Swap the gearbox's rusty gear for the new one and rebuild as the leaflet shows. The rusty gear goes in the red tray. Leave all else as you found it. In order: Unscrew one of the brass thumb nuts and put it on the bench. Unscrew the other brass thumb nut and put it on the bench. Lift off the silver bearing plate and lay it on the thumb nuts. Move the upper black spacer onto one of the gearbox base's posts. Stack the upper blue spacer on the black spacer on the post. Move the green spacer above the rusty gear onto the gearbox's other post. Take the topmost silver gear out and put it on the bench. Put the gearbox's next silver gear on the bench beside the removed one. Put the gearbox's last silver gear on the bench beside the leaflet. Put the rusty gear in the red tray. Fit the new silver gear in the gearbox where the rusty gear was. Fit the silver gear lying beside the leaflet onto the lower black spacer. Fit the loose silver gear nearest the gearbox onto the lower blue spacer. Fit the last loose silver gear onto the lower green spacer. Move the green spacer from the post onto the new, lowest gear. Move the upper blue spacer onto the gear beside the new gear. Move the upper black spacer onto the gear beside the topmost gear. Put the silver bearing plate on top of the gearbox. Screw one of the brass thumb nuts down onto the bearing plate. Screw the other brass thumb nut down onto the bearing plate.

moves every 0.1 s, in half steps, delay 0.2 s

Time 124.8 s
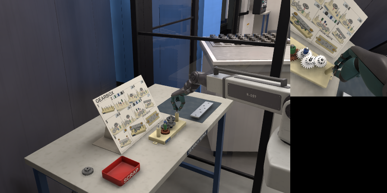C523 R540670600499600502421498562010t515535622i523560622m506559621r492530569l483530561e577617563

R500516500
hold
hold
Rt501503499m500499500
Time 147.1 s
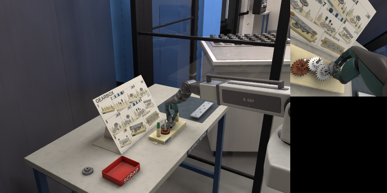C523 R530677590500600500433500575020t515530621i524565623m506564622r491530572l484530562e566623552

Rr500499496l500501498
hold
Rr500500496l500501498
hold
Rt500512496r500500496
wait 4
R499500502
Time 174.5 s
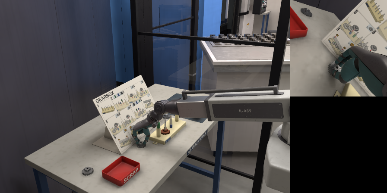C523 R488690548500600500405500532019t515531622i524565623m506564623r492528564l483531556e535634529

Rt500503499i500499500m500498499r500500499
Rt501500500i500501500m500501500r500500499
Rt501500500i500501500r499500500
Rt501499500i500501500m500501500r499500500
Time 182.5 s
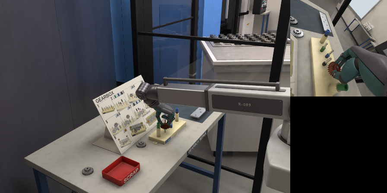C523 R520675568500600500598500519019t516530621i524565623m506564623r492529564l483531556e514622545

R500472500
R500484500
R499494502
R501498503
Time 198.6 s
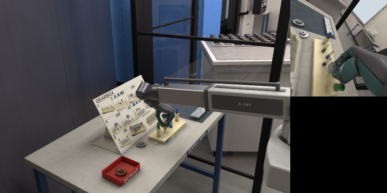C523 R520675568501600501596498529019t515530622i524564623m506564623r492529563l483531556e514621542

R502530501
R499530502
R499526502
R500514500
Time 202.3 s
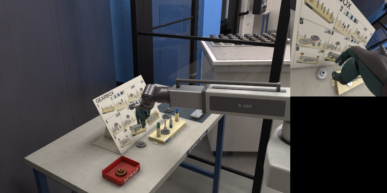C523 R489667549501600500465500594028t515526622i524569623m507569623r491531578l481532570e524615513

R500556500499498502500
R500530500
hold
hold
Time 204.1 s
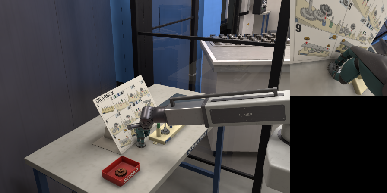C523 R488690548500600500478500598024t515528622i524566623m507566623r491531578l481532570e520634512

Rt501509497i499496499m499496498r500499496l501500497
Rt501513495i499494498m499494497l502499496
Rt501512496i499494498r500499496
Rt501513496i499492498m500493498r500499496l502500496
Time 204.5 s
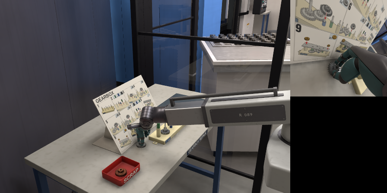C523 R488690548500600500478500598020t516529622i524565623m506565622r492531576l482532569e520634512

R499500502r500499496l502500496
Rr500499496
Rt500512496r500499496l501499496
hold
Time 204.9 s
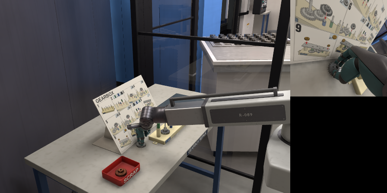C523 R488690548500600500478500598019t516530621i524564623m506564622r492530572l483531563e520634512

Rr500499496l500500497
Rr500499496l500500498
hold
Rr500500496l500501498
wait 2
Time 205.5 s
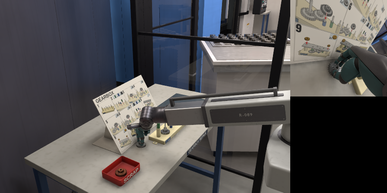C523 R488690548500600500478500598019t515530621i524564623m506564622r492528567l483530558e520634512

Rr500501497
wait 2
R501492503
R501484503
R501480503
R499482502
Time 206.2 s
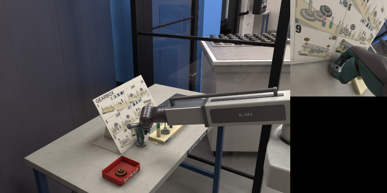C523 R488689548500600500478500598019t515530621i524564623m506564623r492529564l483531556e520634512

R500488500
hold
hold
hold
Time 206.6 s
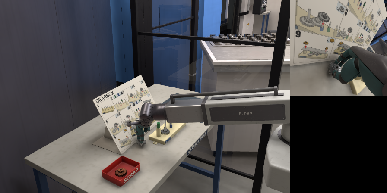C523 R488686548500600500478500598019t515530621i524564623m506564623r492529564l483531556e520631512

R501478503
R501452503
R501430503
R502418504
R513416513500488500500
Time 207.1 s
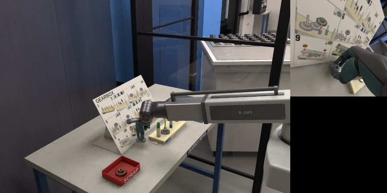C523 R488681548500600500478500598019t515530621i524564623m506564623r492529564l483531556e520627512

R528424526500476500500
R547450542500460500500
R560476555500448500500
R568492562500440500500
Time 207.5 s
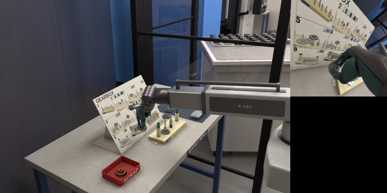C523 R491665550500600500470500595019t515530621i524564623m506564623r492529564l483531556e525613514

R570498563500440500500
R568500562500440500500
R568500562500440500500
R568502562500440500500
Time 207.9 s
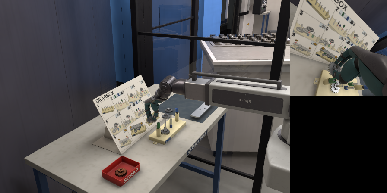C523 R504662562500600500434500575019t515530621i524564623m506564623r492529564l483531556e545610529

R562506556500446500500
R542520539500462500500
R521532520500480500500
R506524506t502512497i498493499
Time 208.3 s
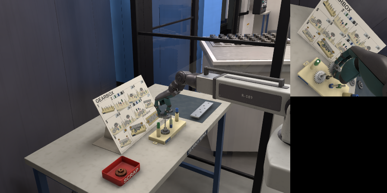C523 R518662574500600500409500541019t515530621i524564623m506564623r492529564l483531556e561610547

R501508503
hold
hold
R499506502499506502500
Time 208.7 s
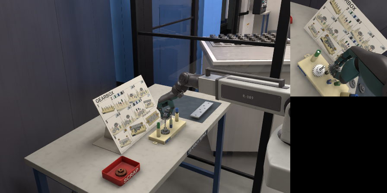C523 R521667577500600500406500533019t515530622i524564623m506564623r492529564l483531556e564614552

R499510502499510502500
R499512502497508501500
R499512502498504499500
R499514502500502500500
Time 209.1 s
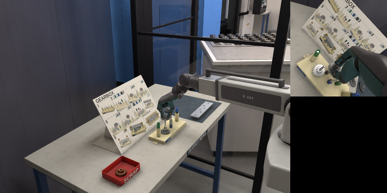C523 R521668577499600500407499537019t515530622i524564623m506564623r492529564l483531556e564615551

R499518502t501511496i499494498m500495498
R499524502
R499532502
R500534500t501513496i499493499m500494498
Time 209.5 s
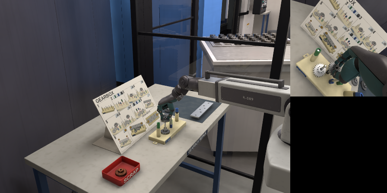C523 R521671577499600499408500539019t515530622i524564623m506564623r492529564l483531556e563618551

R500534500
R500532500
R499526502
R499516502
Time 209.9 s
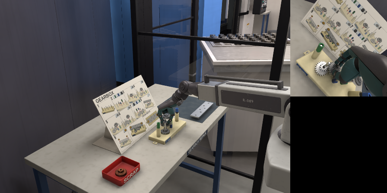C523 R521678577499600499408500538019t515530622i524564623m506564623r492529564l483531556e563624551

hold
Rt501511496m500495498
Rt501511497i499494499
Rt501508498i499496499m500496499r500500499
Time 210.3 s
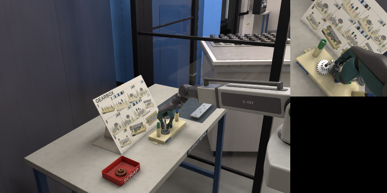C523 R521682577499600499408500539019t515529622i524563623m506564623r492529564l483531556e563627551

Rt500503500i500499500m500499500r500500499
Rt500501500i500501500m500501500r499500500
Rt500500499r499500500
Rt500499500i500501500m500501500r500500499
Rt500499500i500501500m500501500r500500499
Rt500497500i500504500m500504500r500500501l500500501
Rt500497500i499504500
Rt500496500m500503500
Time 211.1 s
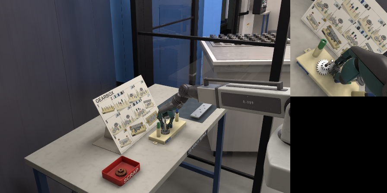C523 R521682577499600499408500538023t515528622i524566623m506566623r492529564l483531556e563627551

Ri500501500
Rr500500499
Ri500499500
R499496502
R499476502t501500500r500500501
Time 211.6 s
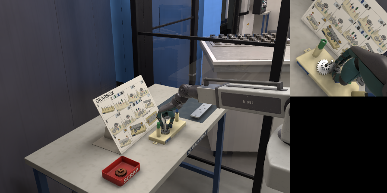C523 R521682577499600499408500538030t515525622i524569624m506569623r492529565l482531557e563627551

R500454500t500502500i500501500r500500503l500499504
R500432500t500502500l501499507
R500418504r499502509l500500506
R501418522l500500506
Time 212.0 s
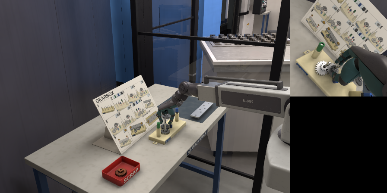C523 R521677577499600499408500539030t515524622i523568623m506569623r492529566l482531558e563623551

R504426544r499501506l500502507
R507454574r500501503
R509484598r500501503
R510500611l500501502
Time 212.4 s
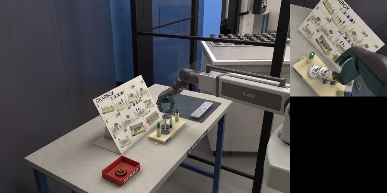C523 R522660581499600499408500539029t515526622i523570623m506569623r491531575l482531566e564609555

R509502613l500500502
R510510608503502499500l500500502
R509524601
R508546584
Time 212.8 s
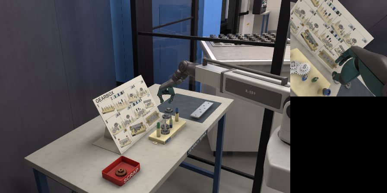C523 R524658603499600499408500538029t515526622i523570623m506569623r491532578l482532569e564607576

R505566566
R502582539
R500586519
R500574504
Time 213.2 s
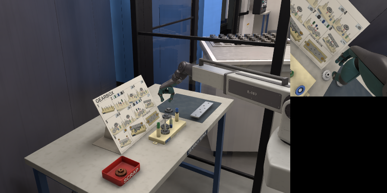C523 R526667622500600499408500539029t515526622i523570623m506569623r491532579l482532570e564615593

R499554502
R500528500
R500510500
hold
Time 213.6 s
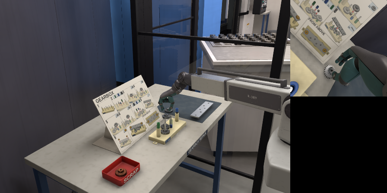C523 R526682624500600500408500539029t515526622i523570623m506569623r491532579l482532570e564628595

hold
hold
R500514500500490500500
R500528500500482500500
R500532500
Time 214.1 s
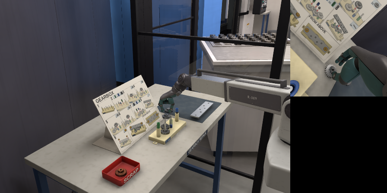C523 R526684624500600500408500539029t515526622i523570623m506569623r491532579l482532570e564629595

R500528500500494500500
R500518500
hold
hold
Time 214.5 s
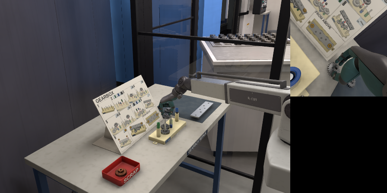C523 R526690624500600500405500531029t515526622i523570623m506569623r491532579l482532570e564635597

Rt500503500i500494499m500497500
Rt500504500m500495500
hold
Rt500504500i500501500m500497500
Rt500504499i500499500m500499499r500499499
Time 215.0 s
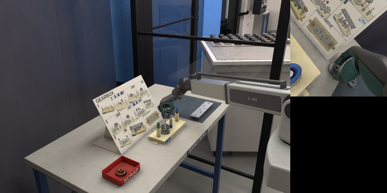C523 R526690624500600500405500531024t515527622i524566623m506567623r491532579l482532570e564635597

Rt501509497i499496499m500497498r500499496l501500497
Rt501511497i499494499m500495498l502499496
Rt501507498i499496499m500496499r500499496
Rt501508498i500496499m500496499r500499496l502499496
Rr500499496l501499496
Rt500508498r500499496l501499496
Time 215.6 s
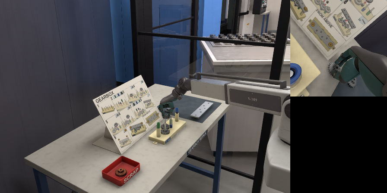C523 R526690624500600500405500531020t515530621i523565623m506565622r491531575l483531567e564635597

Rr500499496l501499496
Rr500499496
hold
Rr500499496l500501499
hold
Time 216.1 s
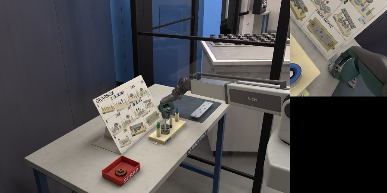C523 R526690624500600500405500531020t515530621i524565623m506565622r492529570l484529560e564635597

Rr500500496l500501499
hold
Rr500500496l500501499
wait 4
R500496500
R500490500
R499482502
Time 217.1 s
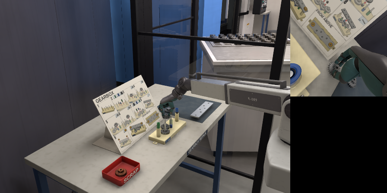C523 R526690624500600500405500531020t515530621i524565623m506565622r492528565l483531557e564635597

R499480502
R500484500
Rt501509497i499495499m500495498r500501498
Rt502510497i499494499m500494498
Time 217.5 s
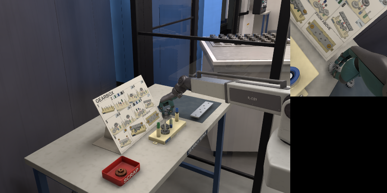C523 R526687624500600500405500531020t515530622i524565623m506565623r492528565l483531557e564633597

Rt502512496
hold
R498486499i498493499m500494498
R498466499
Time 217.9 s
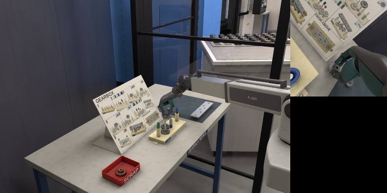C523 R526687624500600500405500531020t515530621i524564623m506565622r492529564l483531557e565632597

R499442497
R500424493500502500500
R501424475498504499500
R503440448500508500500
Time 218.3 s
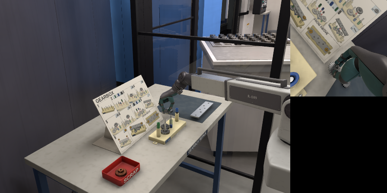C523 R526680624500600500405500531019t515530621i523565623m506565622r492529564l483531557e565626597

R504462428500512500500
R506482415500512500500
R506494413498512499500
R505500410498514499500
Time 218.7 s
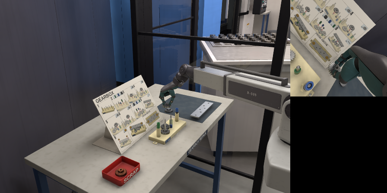C523 R527667614500600500407500536019t515530621i523565623m506565622r492529564l483531557e566615586

R507500411500514500500
R507500411500514500500
R505500421498512499500
R504500439498508499500
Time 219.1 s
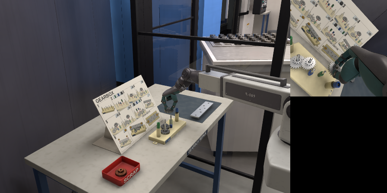C523 R528667595500600500411499545019t515530621i523565623m506565622r492529564l483531557e568614565

R502500462498506499500
R501500482
hold
hold
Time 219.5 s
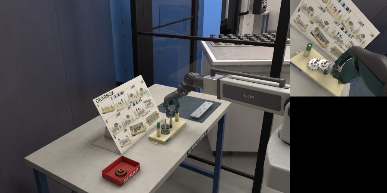C523 R529667581500600500414500552019t515530621i523565623m506564622r492529564l483531557e569614550

Rt500512496i499493498
R501502503499500502500
R500508504499502506500
R500512504499504506500
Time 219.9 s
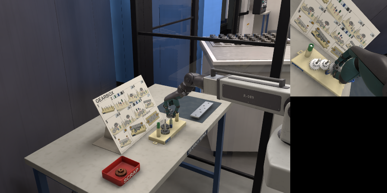C523 R529667581500600500415500552019t515530621i523564623m506565622r492529564l483531557e569614550

R501514503498504503500
R502516501499502502500
R501518503
R499526502
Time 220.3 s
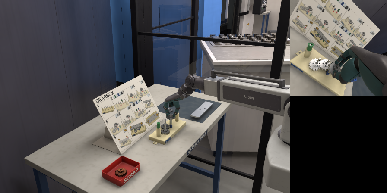C523 R529669581497600498416498554019t514530621i523564623m506565623r492529564l483531557e570617550

R499532502
R499534502
R499534502
R499524502
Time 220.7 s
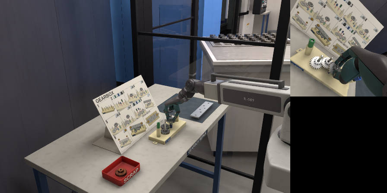C523 R529675581496600499416498554019t515530621i524564623m506564622r492529564l483531557e571621550

hold
R501502503
hold
hold
